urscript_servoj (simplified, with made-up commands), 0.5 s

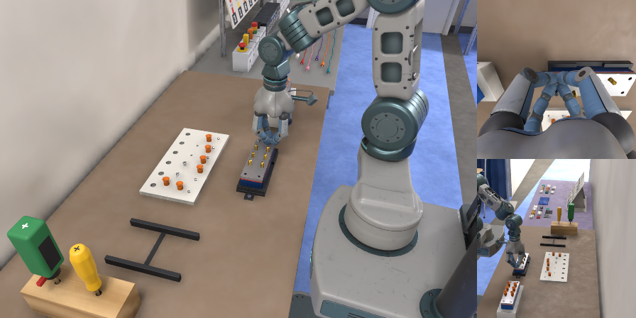R joints 87 -72 6 128 0 46 -64, 353 -244 68, 0 0 -100, 66 75 0, 6, tips 0 -11 157, 13 0 157, 0 14 157, -13 0 157. Torso joints 581. Base. Camera 164 562 654, 26 -73 -63, -94 -33 -1
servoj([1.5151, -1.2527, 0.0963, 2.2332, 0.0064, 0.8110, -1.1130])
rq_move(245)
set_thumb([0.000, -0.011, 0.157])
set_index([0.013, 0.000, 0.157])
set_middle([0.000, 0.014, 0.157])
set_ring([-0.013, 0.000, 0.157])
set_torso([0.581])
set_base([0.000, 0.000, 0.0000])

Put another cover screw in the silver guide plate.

servoj([1.5139, -1.2511, 0.1076, 2.2389, 0.0065, 0.7945, -1.1129])
rq_move(255)
set_thumb([0.000, -0.009, 0.156])
set_index([0.010, 0.000, 0.156])
set_middle([0.000, 0.011, 0.156])
set_ring([-0.010, 0.000, 0.156])
set_base([0.000, 0.000, 0.0001])
